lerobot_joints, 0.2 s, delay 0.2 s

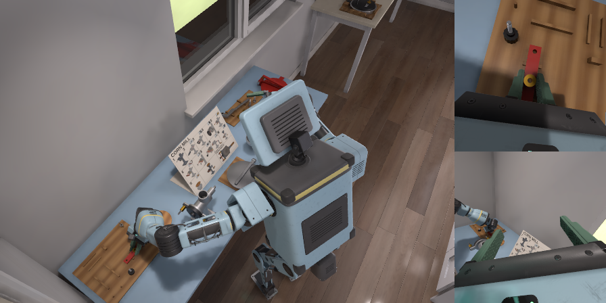R joints 98 16 -29 131 -120 75 10, 391 21 553, 46 89 -7, 82 -39 41, 110. L joints -49 99 35 84 -118 74 129, 325 726 30, -25 55 -80, 92 40 -1, 23. Torso joints 441. Base. Camera -404 634 1561, 52 -32 -80, -54 -84 -1
{"right_j1.pos": 97.9, "right_j2.pos": 15.7, "right_j3.pos": -28.7, "right_j4.pos": 130.9, "right_j5.pos": -120.4, "right_j6.pos": 75.1, "right_j7.pos": 10.1, "right_grip.pos": 100, "left_j1.pos": -49.2, "left_j2.pos": 98.8, "left_j3.pos": 35.4, "left_j4.pos": 84.3, "left_j5.pos": -117.6, "left_j6.pos": 73.9, "left_j7.pos": 128.9, "left_grip.pos": 21, "t1.pos": 440.6, "forward.pos": 0.0, "left.pos": 0.0, "turn_left.pos": 0.0}

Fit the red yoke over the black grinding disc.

{"right_j1.pos": 97.9, "right_j2.pos": 15.7, "right_j3.pos": -28.7, "right_j4.pos": 130.9, "right_j5.pos": -120.4, "right_j6.pos": 75.2, "right_j7.pos": 10.1, "right_grip.pos": 100, "left_j1.pos": -47.8, "left_j2.pos": 97.9, "left_j3.pos": 35.7, "left_j4.pos": 85.0, "left_j5.pos": -118.2, "left_j6.pos": 75.4, "left_j7.pos": 128.2, "left_grip.pos": 0, "t1.pos": 440.6, "forward.pos": -0.2, "left.pos": 0.0, "turn_left.pos": 0.0}
